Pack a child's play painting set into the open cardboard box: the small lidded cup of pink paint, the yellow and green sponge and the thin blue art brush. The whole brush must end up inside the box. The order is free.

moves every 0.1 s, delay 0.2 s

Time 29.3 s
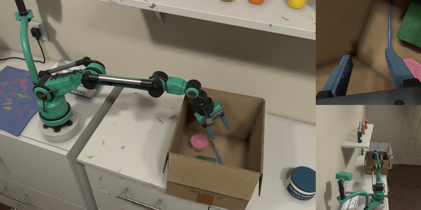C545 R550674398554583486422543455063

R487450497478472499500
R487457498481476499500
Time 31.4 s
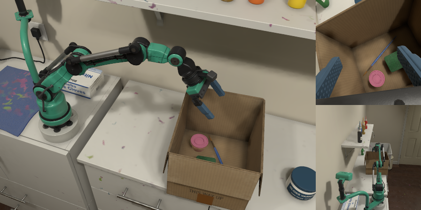C545 R543649396562577483455516412076

done
